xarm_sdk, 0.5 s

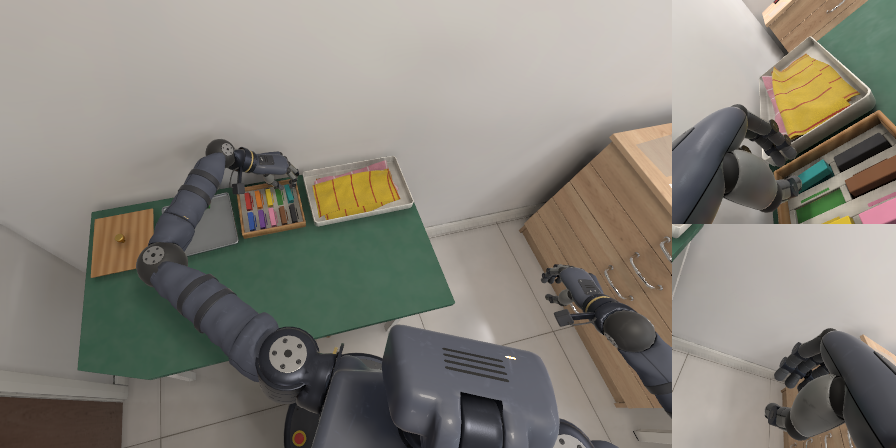R 442 -300 111, 17 4 -99, 95 25 17, 25, tips 15 27 125, 21 67 125, 4 67 125, -12 67 121, -28 69 109. L 547 437 63, 12 -19 -97, -54 81 -23, 17, tips 15 -31 125, 23 -63 125, 6 -63 126, -10 -40 66, -21 -39 59. Base. Camera 20 145 924, 46 11 -88, 30 -95 3
right.set_servo_cartesian([442.0, -300.3, 111.5, 170.1, 0.2, 104.6])
right.set_gripper_position(220)
right.move_thumb(15.0, 26.9, 124.5)
right.move_index(20.9, 66.9, 125.0)
right.move_middle(3.9, 66.7, 125.4)
right.move_ring(-12.3, 67.2, 121.3)
right.move_little(-27.7, 69.1, 109.3)
left.set_servo_cartesian([547.3, 436.9, 63.2, -166.9, -0.3, -146.6])
left.set_gripper_position(154)
left.move_thumb(14.7, -30.6, 124.7)
left.move_index(23.3, -62.8, 125.1)
left.move_middle(6.1, -63.3, 125.7)
left.move_ring(-9.9, -40.4, 66.1)
left.move_little(-21.2, -38.8, 59.1)
base.move(0.0, 0.0, 0.0)

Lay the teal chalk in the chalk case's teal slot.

right.set_gripper_position(221)
right.move_thumb(15.4, 26.3, 124.0)
right.move_middle(3.9, 66.7, 125.3)
right.move_little(-27.6, 69.3, 109.3)
left.set_servo_cartesian([556.0, 438.8, 44.8, -167.3, -0.1, -148.1])
left.set_gripper_position(153)
left.move_thumb(14.9, -30.8, 124.7)
left.move_index(23.3, -62.9, 125.1)
left.move_middle(6.1, -63.1, 125.6)
left.move_ring(-10.0, -40.3, 65.9)
left.move_little(-20.9, -38.9, 59.0)
base.move(0.1, 0.0, 0.0)
